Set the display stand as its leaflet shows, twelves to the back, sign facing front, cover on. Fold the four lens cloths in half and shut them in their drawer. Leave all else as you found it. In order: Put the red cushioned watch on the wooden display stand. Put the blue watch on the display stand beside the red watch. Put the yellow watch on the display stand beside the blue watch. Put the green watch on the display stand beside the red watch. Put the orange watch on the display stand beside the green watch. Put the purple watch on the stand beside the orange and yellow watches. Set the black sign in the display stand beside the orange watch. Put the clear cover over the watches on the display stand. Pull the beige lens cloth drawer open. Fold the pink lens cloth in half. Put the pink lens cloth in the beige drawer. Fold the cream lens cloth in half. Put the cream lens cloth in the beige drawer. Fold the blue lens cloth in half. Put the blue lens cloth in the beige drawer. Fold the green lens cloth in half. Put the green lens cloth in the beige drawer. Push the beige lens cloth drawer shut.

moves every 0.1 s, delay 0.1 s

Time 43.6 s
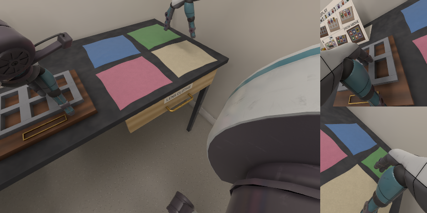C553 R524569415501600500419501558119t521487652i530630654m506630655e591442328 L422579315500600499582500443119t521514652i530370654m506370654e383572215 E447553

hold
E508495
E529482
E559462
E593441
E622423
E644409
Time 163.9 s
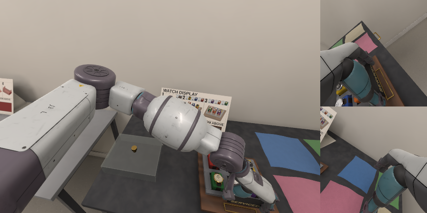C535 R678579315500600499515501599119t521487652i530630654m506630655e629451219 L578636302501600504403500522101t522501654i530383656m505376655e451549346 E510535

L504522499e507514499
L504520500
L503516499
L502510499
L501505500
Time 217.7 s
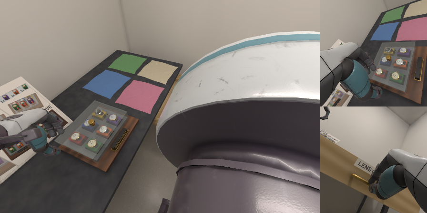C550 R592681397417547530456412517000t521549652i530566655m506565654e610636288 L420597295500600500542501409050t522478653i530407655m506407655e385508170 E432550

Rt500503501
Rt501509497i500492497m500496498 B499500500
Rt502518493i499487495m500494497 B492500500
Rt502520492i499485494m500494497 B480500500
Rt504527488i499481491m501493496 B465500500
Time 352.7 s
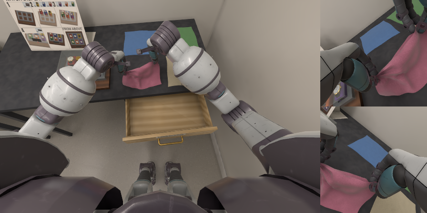C566 R495638379500600500473500596000t522553651i529571654m506567652e590633299 L451648368500600500506500400000t522448651i530429653m506431652e377627260 E500566

R499502504 L499502502
R498506508 L499505504
R497509512 L498507506
R497511514 L498509508
R497511515 L497509508
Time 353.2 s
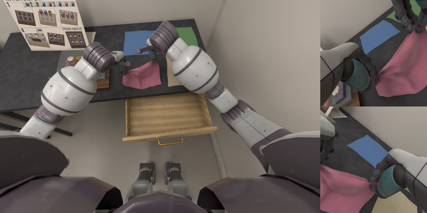C566 R494641383500600500473500596000t522553651i529571654m506567652e589633300 L450650370500600500506500400000t522448651i530429653m506431652e378627260 E500566

R497512515 L497510508
R497512514 L498509507
R497513514 L498509507
R497514514 L499510507
R497515513 L499511507
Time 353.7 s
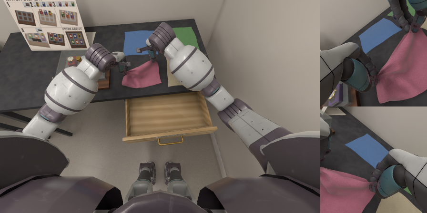C566 R492648390500600500473500596000t522553651i529571654m506567652e586633301 L449655374500600500506500400000t522448651i530429653m506431652e379628261 E500566

R496515513 L499510507
R496515513 L499510506
R496516512 L499510506
R497516511 L499510506
R497515510 L498509506
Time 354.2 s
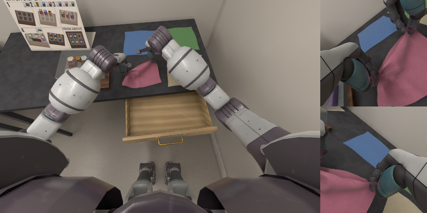C566 R490656397500600500473500596000t522553651i529571654m506567652e583633302 L448660377500600500506500400000t522448651i530429653m506431652e380629261 E500566

R498514509 L498509505
R498515509 L499508505
R498515509 L499508504
R497514508e497498503 L499508504
R498510506 L500506503
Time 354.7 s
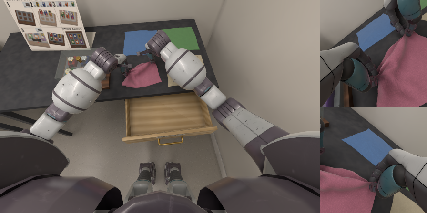C566 R488664402500600500473500596000t522553651i529571654m506567652e580634302 L447665380500600500506500400000t522448651i530429653m506431652e381630262 E500566

R499505504 L500503502
hold
L500500500
hold
hold
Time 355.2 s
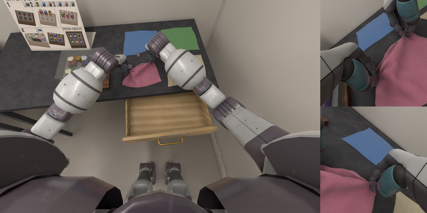C566 R488666403500600500473500596000t522553651i529571654m506567652e579633303 L447666381500600500506500400000t522448651i530429653m506431652e382630262 E500566

hold
Rt501509496i500491497m500501500 Lt501496498i499504498m500498500
Rt500493500i500503499m500509501 Lt500509501i500495500m499491502
Rt499481502i500511501m500515502 Lt500518502i500489501m499487502
Rt499479503i500513501m500514502 Lt500519503i500488502m500489502
Rt499486502i500509501 Lt499512502i500493501
Rm500502500 Lt500504500
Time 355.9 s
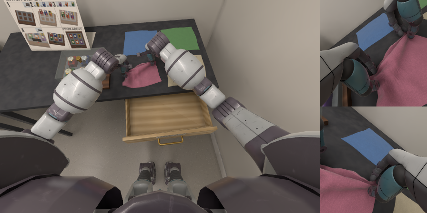C566 R488666403500600500473500596023t521537653i530581654m506581654e580633303 L447666381500600500506500400024t522463653i530419654m506419654e382630262 E500566

Rt500499500 Lt500501500
hold
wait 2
R500499500 L500499500
R501497499t500499500i500501500m500502500 L500497500t500501500i500498500m500498500
R501492498 L499492499500501500500e495495503
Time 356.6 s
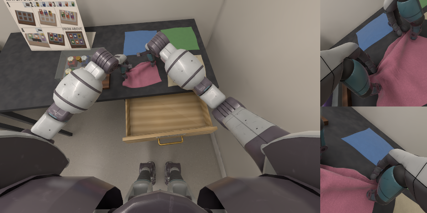C566 R488666403500600500473500596031t521532653i530584654m506583654e580633303 L447666381500600500506500400030t521468653i530417655m506417654e382630262 E500566

R502488497i500501500 L499488499e493493503
R502486497500499500500t500498500i500502500m500502500 L499485499500501500500t500503500i500498500m500498500
R501485496m500501500 L499485499500502500500t500502500i500499500m500499500
R502486495499499500500t500497500i500503500m500503500 L499486498t500503500i500497500m500497500
R503487492499499500500t500499500i500501500m500501500 L498487496500502500500t500501500i500499500m500499500
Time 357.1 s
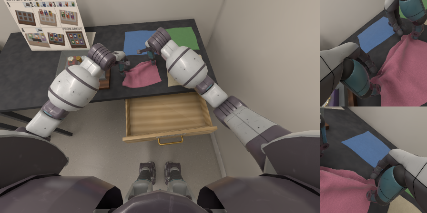C566 R489659402500600501472499596036t521530653i530586655m506586654e581632304 L447659380500600500503500400036t521470653i530414655m506414654e379628263 E500566

R507488485500498500500t500496500i500503500m500504500 L498488493500502500500t500504500i500496500m500496500
R511491475500497500500t500498500i500501500m500501500 L497491490500503500500t500501500i500499500m500499500
R513492470500496500500t500495500i500504500m500504500 L497492487500503500500t500504500i500496500m500496500
R513492468499496500500t500499500i500501500m500501500 L497491486500503500500t500501500i500499500m500499500
R514492469499496500500t501496500i500504500m500504500 L497492486499503500500t500505500i500496500m500496500
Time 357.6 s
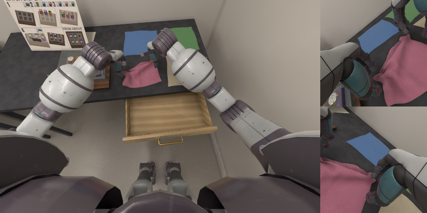C566 R494654391500600501468499595044t521526653i530590655m506590655e588634300 L446654376500600500499500400044t521474653i530410655m506410655e375625261 E500566

R513494471499497499500t501499500i500501500m500501500 L496494488499503500500t500501500i500499500m500499500
R509496479499498500500t500497500i500503500m500503500 L498496492t500504500i500497500m500497500
R505498488499498500500i500502500 L499498495
Rt500498500 L499499498
hold
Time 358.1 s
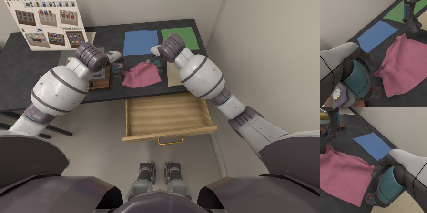C566 R499651380500600501463499593050t521523653i530593655m506594655e597635293 L445651371500600500496500400051t521478653i530406655m506406655e371622258 E500566

R500500500
hold
R500500500
R500502500 L501501500501500500500
R499503500m500499500 L502502499503501499500t500499500i500501500m500501500
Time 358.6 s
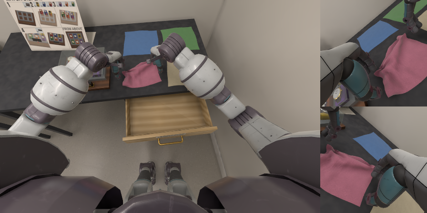C566 R499651380500600500463500593051t521522653i530594655m506594655e597635293 L444651371500600500496500400052t521478653i530406655m506406655e371622258 E500566

R497507499 L505505497506501499500
R496510499501500500500t500501500e501502498 L507507495509501499500
R495513498i500499500 L509510494511501499500
R496513498i500498500m500499500 L509510495512501499500
R495513498500499500500t500503500 L509510496512501499500t500499500i500501500m500501500
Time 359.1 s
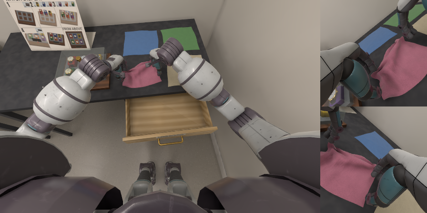C566 R497656379500600501463499593050t521523653i530593655m506593655e597636292 L448654369501599513494514401050t521477653i530407655m506407655e371624251 E500566

R496514499t500501500m500499500 L509511495512501499500
R496514499501499500500 L508511495511501499500t501496500i500502500m500501500
R496513499 L508511495510501499500t500499500i500501500
R497513499 L505511497507501499500
R498513499 L503512498504500500500t500501500e503504490
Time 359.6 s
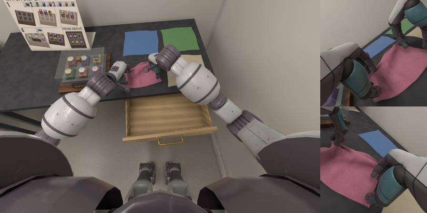C566 R495662378500600501462499592047t521524653i530592655m506592655e596638290 L452660368503595532492532406046t521475653i530409655m506408655e375630238 E500566

R500512500 L501512500e502502495
R500511500 L500511501e503503496
R500508500 L500508501
R500507499 L500507499
R500503500 L500504499
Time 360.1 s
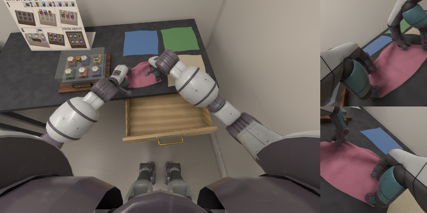C566 R495668378500600501462499592047t521524653i530592655m506592655e596639287 L453665368502594534493534406047t521475653i530409655m506408655e377632235 E500566

R500503501 L500503500
L500503500
R500502500
hold
Lt499502500
hold
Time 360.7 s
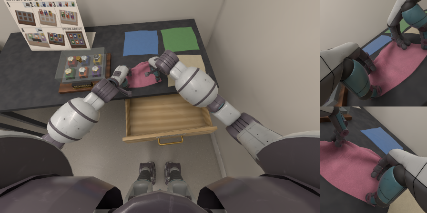C566 R495669378500600501462499592047t521524653i530592655m506592655e595639287 L453666368502594534493534406046t522475653i530409655m506408655e377632235 E500566

Lt499503500
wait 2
L500501500
L500501498t498503501
Rt501500500 L501501496t498504501
L501501494500498499500
L501501493499497499500
L501501492499496500500t500506500
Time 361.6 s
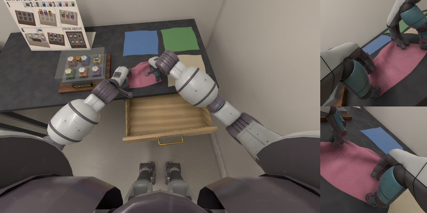C566 R495669378500600501462499592048t521524653i530592655m506592655e595639287 L453666366503594534495534406045t520474653i530409655m506408655e378633233 E500566

Rt501501501 L501501493499496501500t501506500
L501502493499496500500
L502501493500496500500
L502501492500496500500t502505501
L502501492499496500500
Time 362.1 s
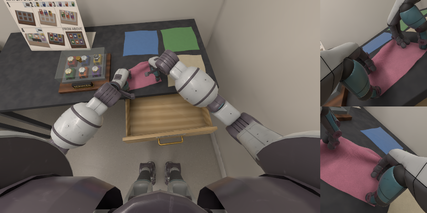C566 R495669378500600501462499592047t521524654i530592655m506592655e595639287 L454666362500594533501533406047t520475653i530409655m506408655e381636230 E500566

Rt501500500 L501502492499496500500t502505501
L501502493499496501500
Rt501500499 L501502493499496501500
L502502493499496500500
L502501495t500507501
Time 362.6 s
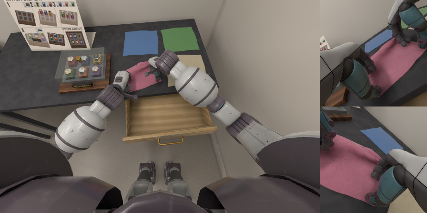C566 R495669378500600501462499592047t521524653i530592655m506592655e595639287 L454666359498595531507531405046t522474653i530409655m506408655e385638227 E500566

L501501497
hold
L500502499
Lt500506500
hold
Rt501501501 L500502500499499500500
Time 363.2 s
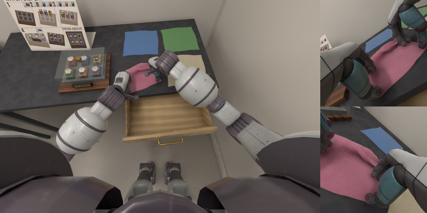C566 R495669378500600501462499592048t521524653i530592655m506592655e595639287 L455666358497595531509531405047t522476653i530409655m506408655e387639226 E500566

L500503501495499500500t500506500e499500509
L499504502491498499500
L499504503490498499500
L499504503489498499500
L500504503489499500500
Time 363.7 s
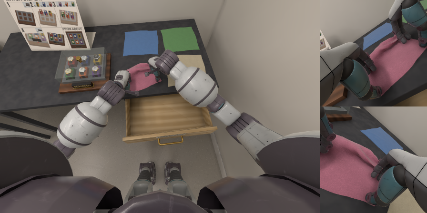C566 R495669378500600501462499592047t521524654i530592655m506592655e595639287 L454667358498598520512520403047t522476653i530409655m506408655e387640231 E500566

L500505502489499499500
L500505502490500499500t499506501
L500505502491500499500
Rt501500499 L500504501494500500500t499507501
hold
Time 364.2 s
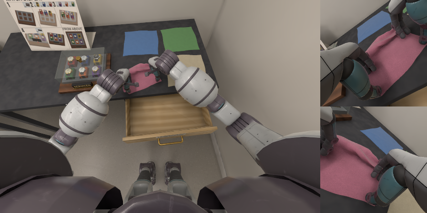C566 R495669378500600501462499592047t521524654i530592655m506592655e595639287 L454669359500600502513502401046t522475653i530409655m506408655e389640241 E500566

hold
hold
R500502501t500501500i500498500m500498500 L499502500t499503501i500502500m500502500
R499502502t500504501i500496500m500496500 L499502501t500499500m500501500
R499502503i500496500m500496500 L499502502t500490499i500507499m500504499
R499502503i500496500m500495500 L499503503t501482497i500511498m500506499
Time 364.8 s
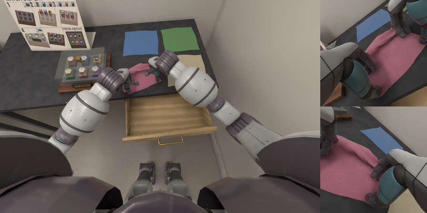C566 R495669379500600501462499592045t521523653i530589655m506589654e595639288 L454669359500600501513501401044t522474653i530410655m506409654e389640243 E500566

R499503503t501505499m500499500 L499503504t501481496i500511498m500507499
R499503504t501514498i500493499m500497499 L499502504t501484496i500509498m500506499
R499503504t502522495i500489497m500495498 L500501504t500490498i500507499m500506499
R499503504t502522495i500489497m500494498 L500501504t500494499i500505499m500505499
R499502503t501515496i500492498m500494499 L500501503t500496499i500504499m500505499
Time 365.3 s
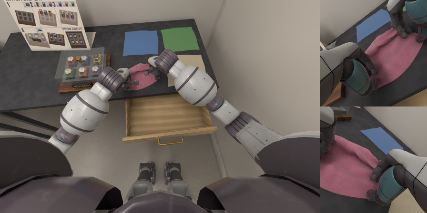C566 R494669380500600501462499592022t522538651i530578653m506583653e594639288 L454669360500600501513501401010t523453649i530426652m506419653e390640243 E500566

R499501502t500507499 L500500503t500496500i500504500m500504500
Rt500504500i500497500m500496500 Lt500499500i500502500
R500501500t500504500i500497500m500496500 Lt500502501i500500501
Ri500497500 Lt499504502i500498501m500501501
Rt500499501i500499501 Lt499506502i500497501m500500501
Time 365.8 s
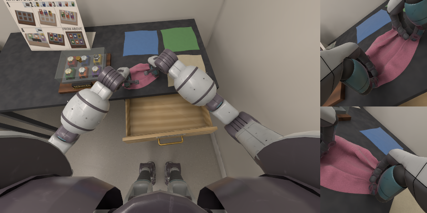C566 R494669381500600502462499592004t523549649i530571652m506576653e594639288 L454669361500600501513501401004t523451649i530429652m506424653e390640244 E500566

Rt499496502i500501501m500499501 Lt499513503i500491502m500496501
Rt499494502i500502501 Lt499514503m500495501
R500501500t499494502i500502501 L499502499t499513503m500495502
R500502500 Lt499510502i500497501m500498501
Rt500496502i500502501m500500501 Lt499510502i500499500
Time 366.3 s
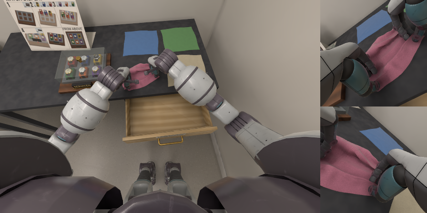C566 R494669381500600502462498592008t522545651i530572653m506575653e594639289 L454669361500600502513502401022t522462653i530420654m506419655e390640244 E500566

Rt500495502
L500504499t499510502
hold
L500504499t499502501i500502501m500502500
R500503500t500494501i500503501m500502500 L500504500t500496499i500503499m500503499
R500503501 L500504501t501488497i500508498m500505498
R499503501i500503501m500503501 L499504503t502482495i500511497m500507498
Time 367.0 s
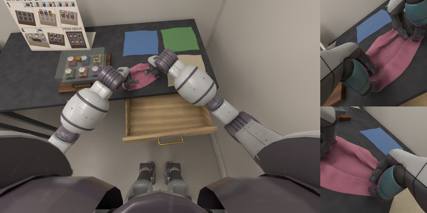C566 R494669381500600502462498592009t522545652i530573654m506575654e594639289 L454669361500600501513501401020t521462653i530422654m506421654e390640244 E500566

R499503502t500497501i500501500m500500501 L499504505
Rt500503500i500498500m500498500 L499503505t501489497m500504499
R500504502t501510498i500494498m500496499 L499502503t500494498i499504499m500502500
R500504502t502516496i500490497m500495498 L499502503t500493498i499504499m500502500
R499504503t502516495i500492497m500495498 L499502504i500505499m500502500
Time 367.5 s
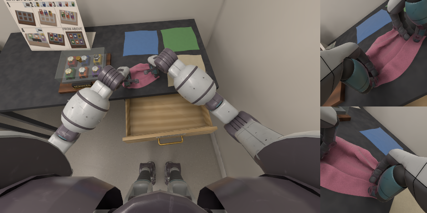C566 R494669382500600501462499592005t522545652i530570653m506573654e593639289 L454669363500600501513501401000t523448650i530429652m506428652e390640245 E500566

Rt501511496i500494498 L499502505t500492498m500502500
R499503502m500498499 Li500506498m500502500
Lt500491498i500506498m500502500
Rm500498500 Lt500491497i500507498m500502500
Lt501491497m500502500
Rt501511497i500493498 Lt501491496i499508497m500502499
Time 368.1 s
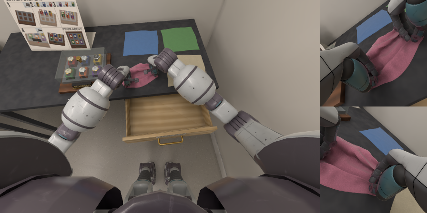C566 R493669382500600501462499592000t522550651i530568652m506569652e593639290 L453669364500600501513501401000t523447650i530429653m506431653e390640246 E500566

Li499508497m500502499
Rm500499500 Lt501490496
Rt501512496i499492498m500498500 Lt501490497
hold
Ri499491497m500498499
Rt502513495m500497499
R500503501i500491497 Li500509497
R500500501 L499500502e497498502
R500497501 L499497502
R500494501t502514495 L499494501t501490496m500502500
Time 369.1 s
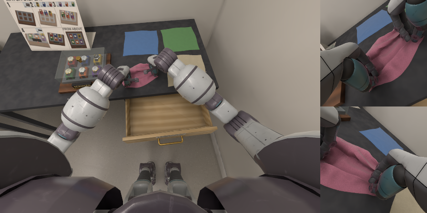C566 R493669382500600501462499592000t522550651i530567653m506565652e593639290 L453669364500600501513501401000t522447651i530430653m506433652e390640246 E500566

R500493500 L500493500
R500493499 L500492500t501490496
R500493499 L500493500m500502499
R500493500i499490496 L500493500
R500493501 L500494500
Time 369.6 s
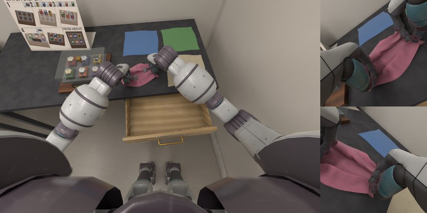C566 R493665382500600502462498592000t522550651i530567654m506565652e593638290 L453665364500600501513502401000t522447651i530430653m506433653e390639247 E500566

L500496500
hold
R500501499
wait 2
R500499500 L500499500
R501497500 L500497500
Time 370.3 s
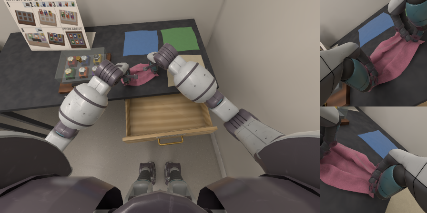C566 R493664382500600502462499592000t521550651i530567654m506565652e593638291 L453663364500600501513501401000t522447651i530430653m506433652e389639248 E500566

R501492500 L500492501500501500500
R501488499499501500500 L499488503
R501485499 L499485504499501500500
R501485499499501500500 L499485504499501500500
R501485499499502500500 L500485503
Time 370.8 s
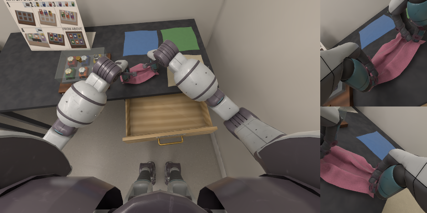C566 R494659382500600501463499593000t521550651i530567654m506565652e593637293 L453659365500600501512501401000t522447651i530430653m506433652e389638251 E500566

R501484499e501495507 L499485503499501500500
R501483499 L499484503499502500500
R502483499500501500500 L499484504
R501490499 L500491502
R500497499 L500496501
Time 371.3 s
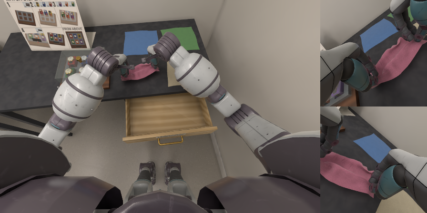C566 R494650381500600501465499594000t521550651i530567654m506565652e593635296 L453651367500600500510500400000t522447651i530430653m506433652e388636256 E500566

hold
hold
hold
hold
R501490499 L500490502500501500500
R501480497500501500500 L499480503500502500500
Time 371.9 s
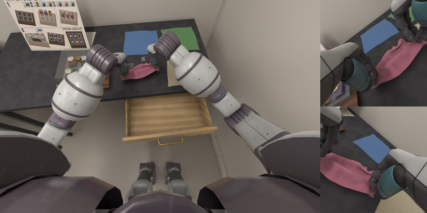C566 R494649381500600500465500594000t521550651i530567654m506565652e593635296 L453650367500600500510500400000t522447651i530430653m506433652e388636256 E500566

R501473496 L498473504e495491515
R502475495499501500500 L499475504500502500500e495492516
R502474496 L499474504500502500500e497493516
R502474496500502499500 L499475504e499493516
R501473497 L499474504500502500500
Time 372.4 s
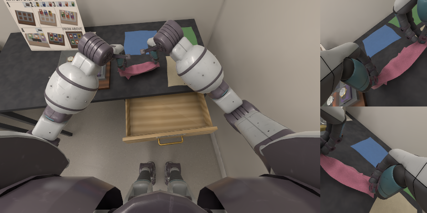C566 R495638379500600500466500594000t521550651i530567654m506565652e592632299 L452637369500600500506500400000t522447651i530430653m506433652e386633263 E500566

R501474496500501500500 L499474504
R501477496 L499476502
R501475497501501500500 L499475502501501500500
R502475499 L499476500
R502477498501501500500 L499477500501501500500
